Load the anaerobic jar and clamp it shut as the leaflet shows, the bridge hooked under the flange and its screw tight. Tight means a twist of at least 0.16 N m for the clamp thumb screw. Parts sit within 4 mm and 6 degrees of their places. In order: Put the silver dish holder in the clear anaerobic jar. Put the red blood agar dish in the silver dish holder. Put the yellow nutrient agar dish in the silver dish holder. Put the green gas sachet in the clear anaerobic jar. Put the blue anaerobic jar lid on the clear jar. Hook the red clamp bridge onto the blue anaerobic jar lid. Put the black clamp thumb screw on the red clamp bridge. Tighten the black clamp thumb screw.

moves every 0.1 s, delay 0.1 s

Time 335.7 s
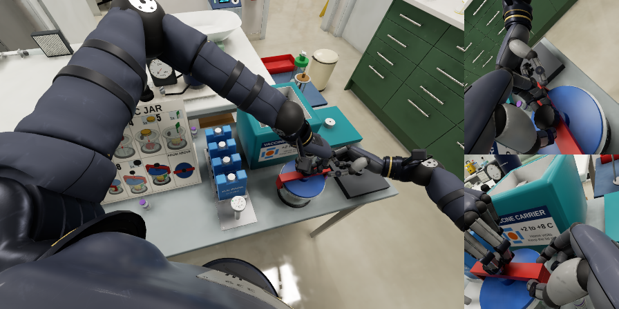C555 R573629328414547479476500597011t515527624i515564626m507543574r490540566l478539560e622587239 L554623323500600500400500492028t515476624i525433625m506433625r490457556l478458551e461537341

Rt500502499i500495498
Rt500506498i501490497m500500498r500501498l501500498
Rt500508498i501488497m500500497r500500497
Rm500500497r500500497l501500497
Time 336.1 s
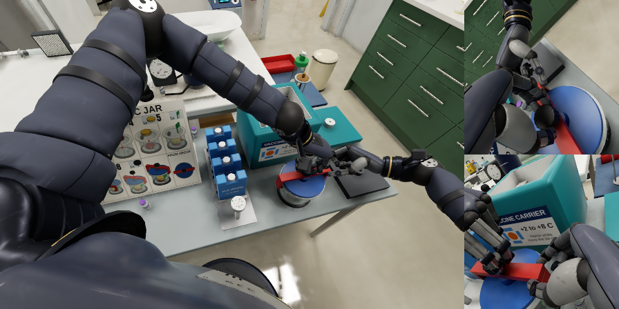C555 R573629328414547479476500597010t515528624i515563625m507543573r490540565l479539559e622587239 L554623323500600500400500492028t515476624i525433625m506433625r490457556l478458551e461537341

R500500500i501491498m500500497r500500497
Rm500500497r500500497l501500497
Rm500500497r500500497
hold
Rm500500497r500501497l500500498 L499502500500502501500e503495499
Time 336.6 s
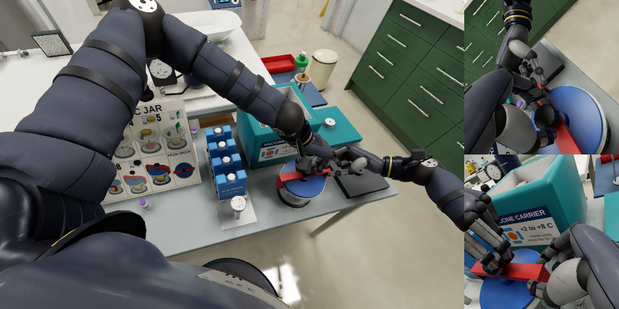C555 R573629328414547479476500597010t515528624i515562626m507543569r490540560l479539555e622587239 L554623323500600500400500492028t515476624i525433625m506433625r490457556l478458551e461537341

L499502499500509501500e508483496
Rm500500497l500500498 L499502499500517501500
L499502501500520500500
Rm500500497r499501499l500501499 L500501501500520500500e492519505
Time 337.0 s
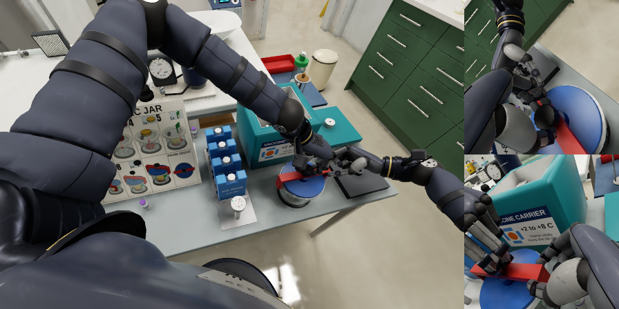C555 R573629328414547479476500597010t515528624i515562626m507544566r491540558l479539553e622587239 L554623323499600500400499501028t515475624i525432625m506433625r490457556l478458551e464532339

L500501500500522500500e484543509
L499502500499528500500e482559509
Rm500501499r500501499l500501499 L499501500499533500500e492564503
L499502501499538500500e504556497
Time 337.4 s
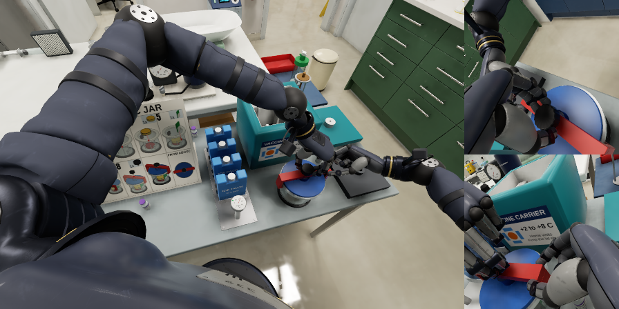C555 R573629328414547479476500597010t515527624i515562626m507544563r490541557l479540552e622587239 L554623323499600501407499537028t516476624i525433625m506433625r490457556l478458551e460546342

L499502501500544500500
L499502500500550500500
L500502500499553501500
L500501500499554501500e552503484
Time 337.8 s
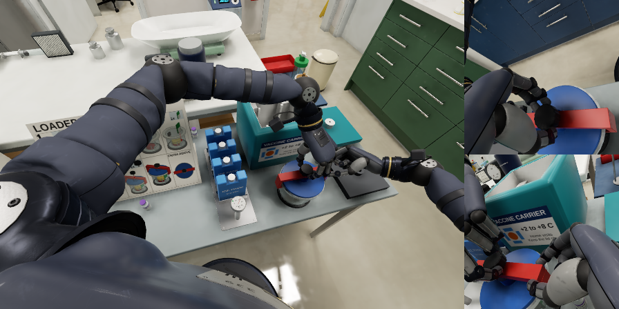C555 R573630328414547479476500597011t515527624i515562626m507545562r490542556l478541551e622587239 L554623324500600501447499585028t516476624i525432625m506433625r490457556l478458551e467563340

L500501500500554500500t499483496
L499501500500554500500
L499501500500554501500e548493476
L500501500500553501500
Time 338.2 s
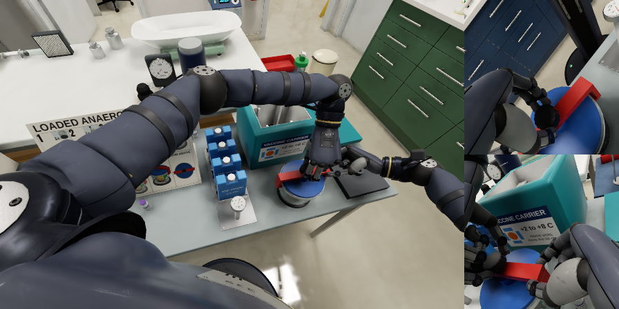C555 R573630328414547479476500597011t515527624i515562626m507545562r490542556l478541551e622587239 L554623323501600500522500598028t515476624i525432625m506433625r490457556l478458551e488564333

L500501500500553501500
L500501500500549501500e524491482
L500501500500530501500
hold
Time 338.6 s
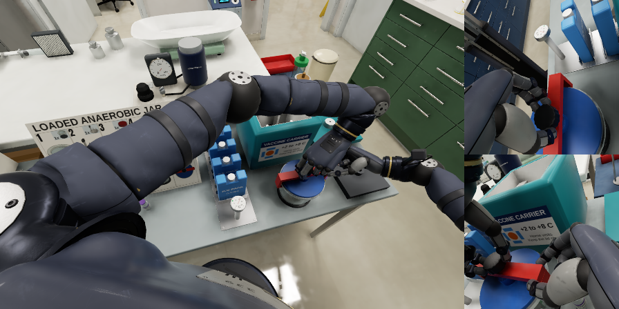C555 R573629328414547479476500597011t515527624i515562626m507545562r490542556l478541551e622587239 L554623323500600500583500556028t515476624i525433625m506433625r490457556l478458551e502560324

L500501501500502500500
hold
hold
R501500501500498500500 L501501500
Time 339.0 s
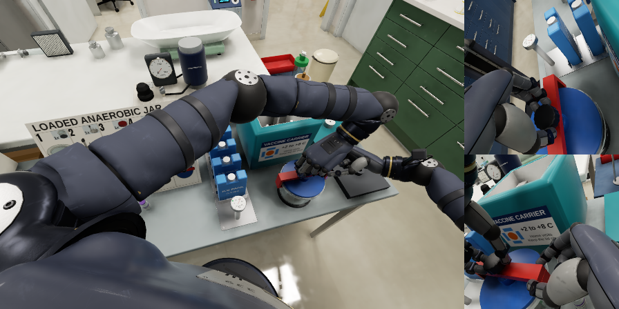C555 R573629328414547479476500597011t515527624i515562626m507545562r490542556l478541551e622587239 L554623323500600500588501548028t515475624i525432625m506433625r490457556l478458551e503559323

R501500502500497500500 L502501499
hold
R500500500500499500500
hold
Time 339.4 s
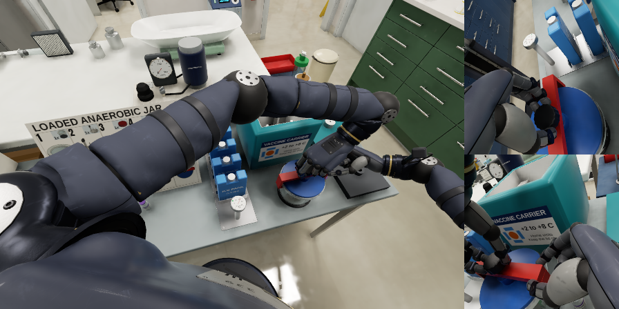C555 R573629328415547477474500596011t515527624i515562626m507545562r490542556l478541551e622587240 L554623323499600500588501548028t515475624i525432625m506433625r490457556l478458551e504559323

hold
L500501500t501488497i499506498m500506498
Lt500496499i500502499m500502499
Lt500501500i500499500m500499500
Lt500502500i500498500m500498500
Lt500503500i500497500m500497500
Lt500503500i500496500m500496500
